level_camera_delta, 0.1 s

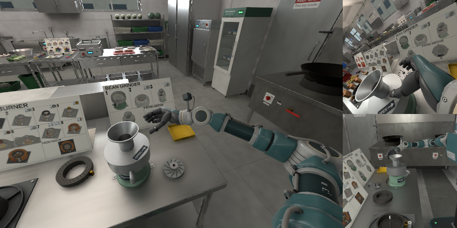R -93 361 447, -87 37 -33, -36 1 93, 84, tips 15 -3 124, 21 97 126, 4 97 125, -12 96 122, -27 96 107. Base. Camera 592, 0 57 82, 100 0 0

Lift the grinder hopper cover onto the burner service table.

R506503479500513500504t500498500i500501500m500501500r500504499l500503499 B500500500
